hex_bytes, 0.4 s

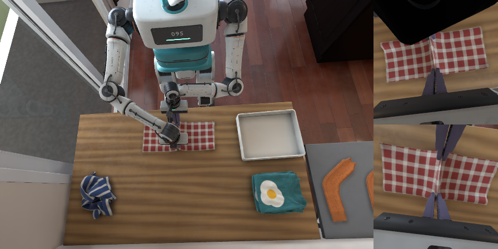R -123 1047 217, 0 100 0, 100 0 0, 8. L -124 1044 341, 0 96 -26, -100 0 0, 3. Base. Camera 1899, -7 95 30, 100 7 0

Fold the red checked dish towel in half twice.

800800800800800800F488017E77EB800800800BF2800800800
